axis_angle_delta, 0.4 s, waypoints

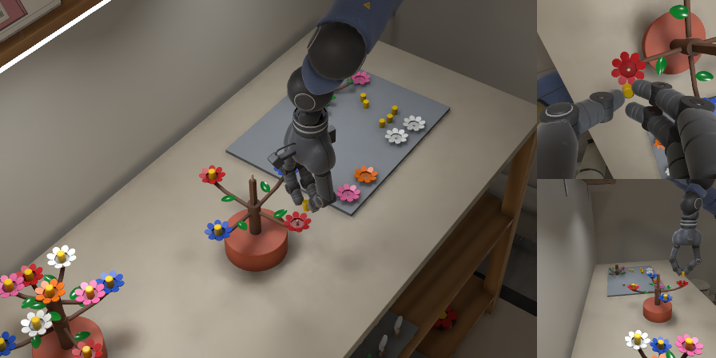R 678 79 198, 1 -2 -100, 80 -60 2, 3, tips 0 -13 177, 15 15 179, -15 10 177. Base. Camera 306 1153 1390, 27 -65 -71, -93 -36 -3

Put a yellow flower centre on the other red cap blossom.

position: 0.7 0.8 -0.3; rotation: 0.91 -0.41 -0.11 0.1; gripper: 0.0; thumb: 0.0 0.3 -0.1; index: 0.0 -0.4 -0.2; middle: 0.0 0.0 0.0
base: 0.0 0.0 0.0
